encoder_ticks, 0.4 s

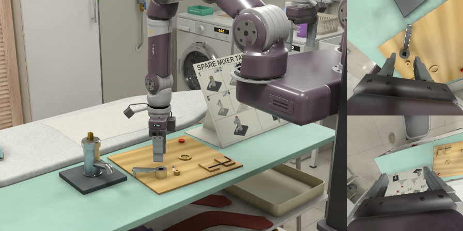R joints 9 -5 27 126 0 32 -9, 309 -230 1220, 0 0 -100, 0 100 0, 94. L joints 11 52 33 93 -1 2 -142, 388 250 944, 0 0 -100, 74 -67 0, 49. Torso joints 939. Base. Camera -834 1079 1621, 76 -55 -35, -58 -81 0
2154,1989,2357,3478,2047,2417,1943,94,2169,2644,2422,3101,2039,2072,433,49,939,0,0,2048

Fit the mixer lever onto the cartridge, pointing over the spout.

2155,1987,2340,3484,2048,2430,1942,94,2167,2629,2511,3021,2119,2077,355,49,933,0,0,2048
